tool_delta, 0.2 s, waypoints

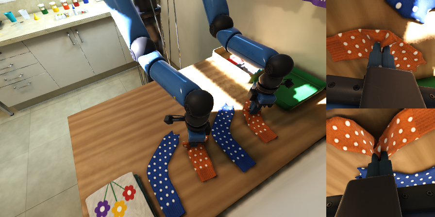R 70 536 266, 0 100 -1, -3 -1 -100, 4. L 342 545 411, 0 100 -1, 3 1 100, 5. Base. Camera 601, -7 77 63, 100 8 0

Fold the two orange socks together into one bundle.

R503493470496499500496 L500503475502501500502 B500500500
